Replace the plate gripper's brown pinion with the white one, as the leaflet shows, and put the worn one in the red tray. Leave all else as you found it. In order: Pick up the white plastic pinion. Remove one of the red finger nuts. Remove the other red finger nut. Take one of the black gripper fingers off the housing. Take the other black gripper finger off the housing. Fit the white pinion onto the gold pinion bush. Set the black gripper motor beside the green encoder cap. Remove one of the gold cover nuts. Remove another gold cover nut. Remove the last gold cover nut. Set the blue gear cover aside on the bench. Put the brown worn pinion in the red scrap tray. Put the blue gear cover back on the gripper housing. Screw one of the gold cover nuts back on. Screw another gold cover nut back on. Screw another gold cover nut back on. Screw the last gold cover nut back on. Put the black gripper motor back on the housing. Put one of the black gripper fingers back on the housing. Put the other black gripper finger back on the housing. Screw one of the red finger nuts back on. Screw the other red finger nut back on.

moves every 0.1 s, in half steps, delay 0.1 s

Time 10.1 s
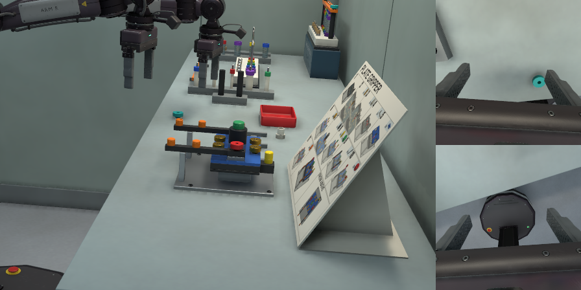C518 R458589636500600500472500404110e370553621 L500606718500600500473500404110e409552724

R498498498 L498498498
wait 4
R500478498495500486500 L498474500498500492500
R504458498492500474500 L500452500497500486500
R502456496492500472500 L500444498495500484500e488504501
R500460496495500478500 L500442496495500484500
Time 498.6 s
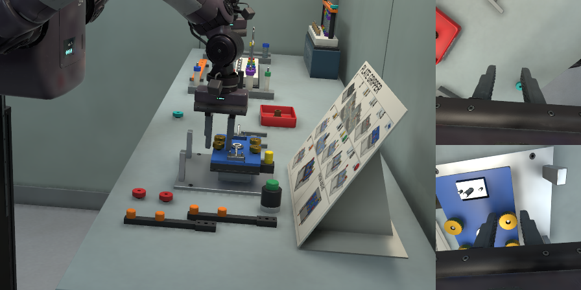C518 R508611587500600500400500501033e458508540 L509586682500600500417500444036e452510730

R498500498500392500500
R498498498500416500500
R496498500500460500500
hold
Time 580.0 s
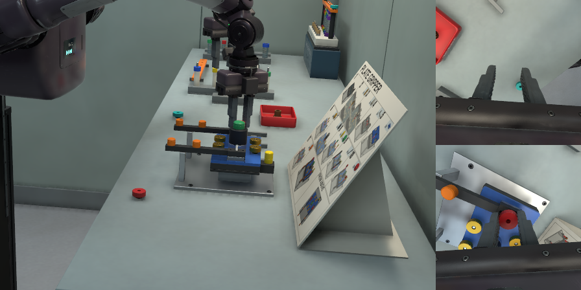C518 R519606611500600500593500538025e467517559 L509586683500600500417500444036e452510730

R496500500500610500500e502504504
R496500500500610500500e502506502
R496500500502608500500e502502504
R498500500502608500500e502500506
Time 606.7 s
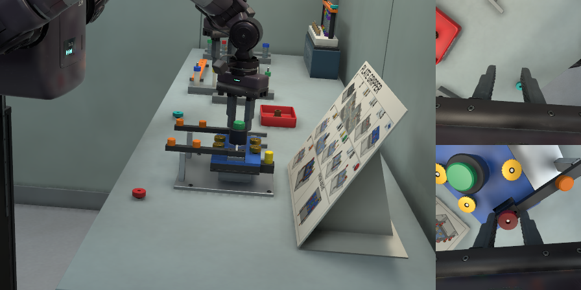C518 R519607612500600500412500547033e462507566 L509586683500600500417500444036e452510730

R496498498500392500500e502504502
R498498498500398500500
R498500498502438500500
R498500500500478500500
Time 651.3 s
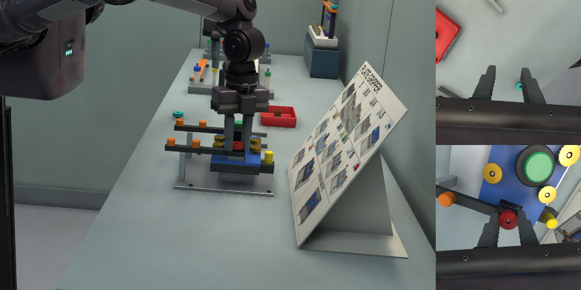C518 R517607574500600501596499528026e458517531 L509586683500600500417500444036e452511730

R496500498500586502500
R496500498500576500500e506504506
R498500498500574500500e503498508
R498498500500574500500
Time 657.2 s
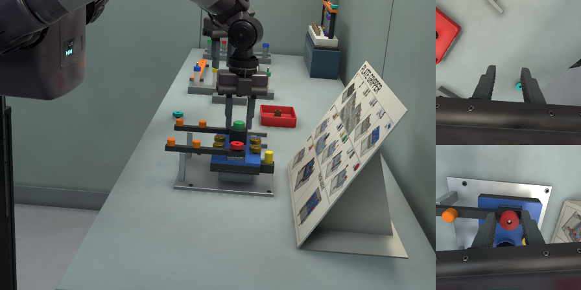C518 R519606612500600500599500512036e465511562 L509586682500600500417500444036e452510730

hold
R498498498500500500464
hold
hold
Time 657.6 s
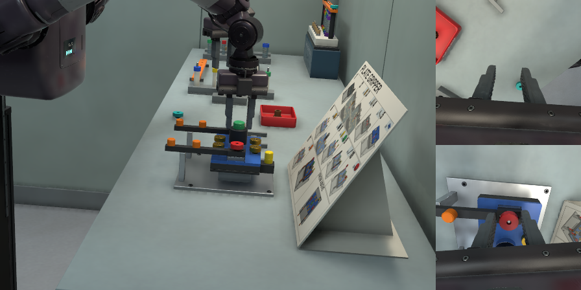C518 R519606612500600500599500511036e465512562 L509586683500600500417500444036e452510730

hold
hold
hold
R496498500500504500500
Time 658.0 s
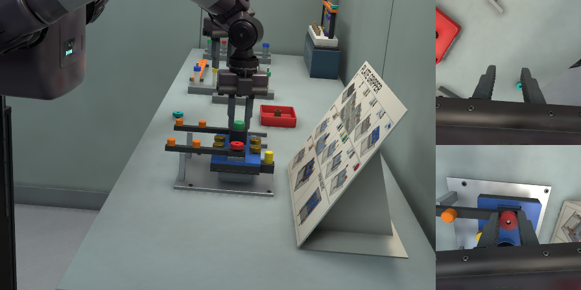C518 R519606612500600500599500511026e465512562 L509586683500600500417500444036e452510730

R496498500500522500500
R496498498500544500500
R496498498500554500500
R496500498500556500500
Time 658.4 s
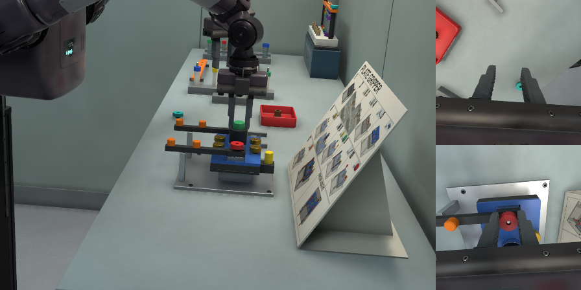C518 R519606612500600500599500490025e465513562 L509586683500600500417500444036e452510730

R494500498500556500500e506512502
R494498498500556500500
R494498498500542502500
R496498498500496500500
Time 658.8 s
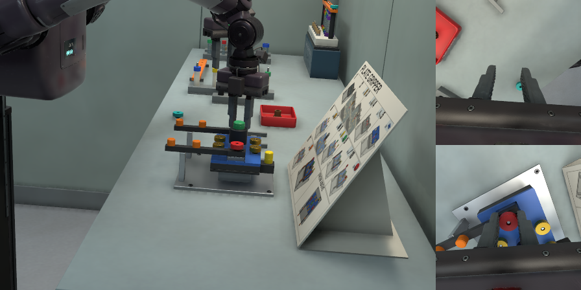C518 R519606612501600500588499453025e466515561 L509586683500600500417500444036e452510730

hold
hold
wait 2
R496498500500498500514
R496498500500498500511
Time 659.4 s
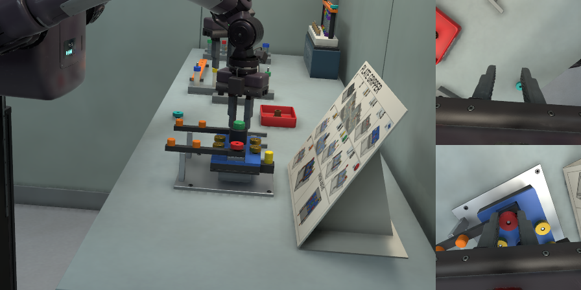C518 R519606612501600500591499458025e466515561 L509586683500600500417500444036e452510730

hold
hold
R498496498
R498474496
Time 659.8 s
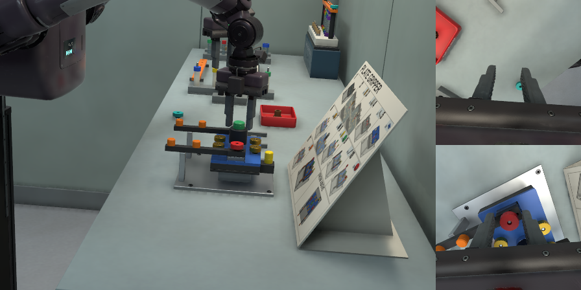C518 R519606612501600500591499458037e466515561 L509586683500600500417500444036e452510730

R496446494
R486432473
R474434444
R466448419e467464435
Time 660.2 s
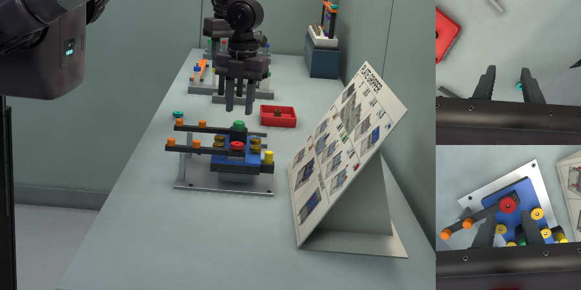C518 R518595608501600500591499458036e464510558 L509586683500600500417500444036e452510730

R461464409e459466429
R459478407e453466432
R461486407500500502500e453476434
R461488405e453488432
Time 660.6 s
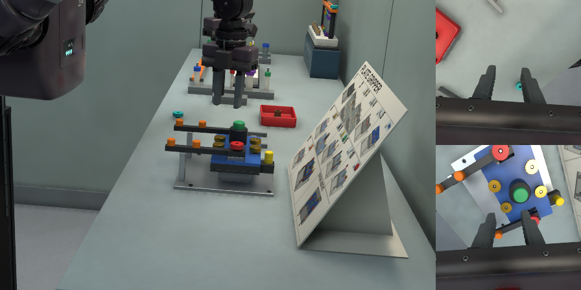C518 R510588588501600500591499458036e454502542 L509586682500600500417500444036e452510730

R459492403e451496430
R459494403e451502434
R459496403e449504438
R457498403e446508442
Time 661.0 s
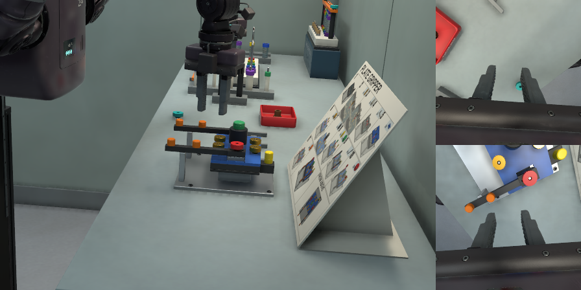C518 R502586567500600500591500458036e442500525 L509586683500600500417500444036e452511730

R459498405e446510446
R459498407e445514452
R461498409e447516456
R464500417e455516464
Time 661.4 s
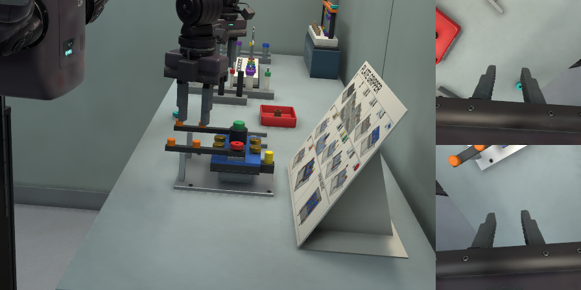C518 R493586546500600500591500458036e429503512 L509586682500600500417500444036e452511730

R471500432e464514473
R481500458e481510487
hold
hold
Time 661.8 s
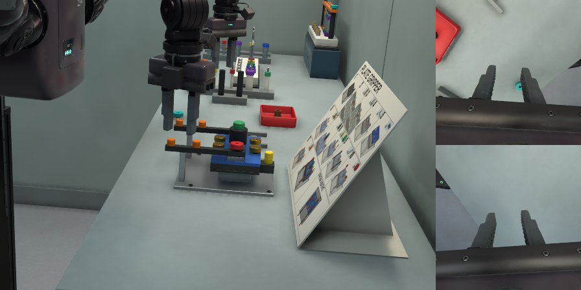C518 R488586533500600501591500458036e420506505 L509586682500600500417500444036e452511730

hold
hold
hold
hold
